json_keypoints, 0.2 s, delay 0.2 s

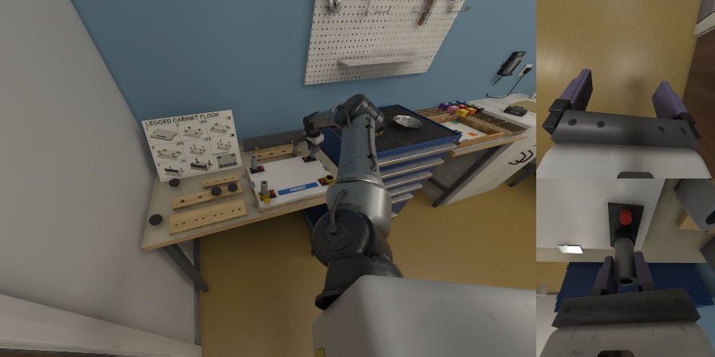R -6 -903 938, -19 -16 -97, 62 -79 1, 29. L 76 360 392, -31 43 -84, 93 31 -19, 94. Base. Head -85 44. Camera 167 -82 1490, 6 -72 -69, -100 -9 0
{"right": {"points": [17.7, -883.7, 1054.4, -20.7, -884.1, 938.1, 9.3, -922.4, 938.5]}, "left": {"points": [113.2, 307.9, 493.4, 128.8, 377.8, 381.5, 22.5, 342.4, 402.7]}, "base": [0.0, 0.0, 0.000], "head": [-1.482, 0.768]}

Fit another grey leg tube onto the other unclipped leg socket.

{"right": {"points": [17.6, -883.8, 1053.4, -26.0, -877.5, 937.1, 14.5, -929.1, 937.6]}, "left": {"points": [112.7, 307.8, 493.3, 128.3, 377.7, 381.4, 22.1, 342.3, 402.6]}, "head": [-1.480, 0.769]}
